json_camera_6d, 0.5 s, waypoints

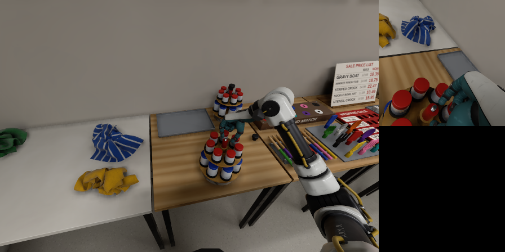R 152 44 609, -14 83 54, -76 -44 48, 15, tips 15 25 124, 15 68 125, 7 43 73, -9 40 66, -21 39 59. Base. Head -16 38. Camera 644, 1 -75 -66
{"arm": {"position": [0.152, 0.044, 0.609], "rotation": [-0.633, 0.338, -0.696, -0.761, -0.439, 0.478], "gripper": 0.015, "thumb": [0.015, 0.025, 0.124], "index": [0.015, 0.068, 0.125], "middle": [0.007, 0.043, 0.073], "ring": [-0.009, 0.040, 0.066], "little": [-0.021, 0.039, 0.059]}, "base": [0.000, 0.000, 0.000], "head": [-0.283, 0.664]}

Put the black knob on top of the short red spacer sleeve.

{"arm": {"position": [0.240, 0.009, 0.663], "rotation": [-0.862, 0.217, -0.457, -0.491, -0.582, 0.649], "gripper": 0.029, "thumb": [0.015, 0.016, 0.124], "index": [0.015, 0.077, 0.125], "middle": [0.007, 0.043, 0.073], "ring": [-0.010, 0.040, 0.065], "little": [-0.021, 0.039, 0.059]}, "base": [0.000, 0.000, 0.000], "head": [-0.286, 0.665]}
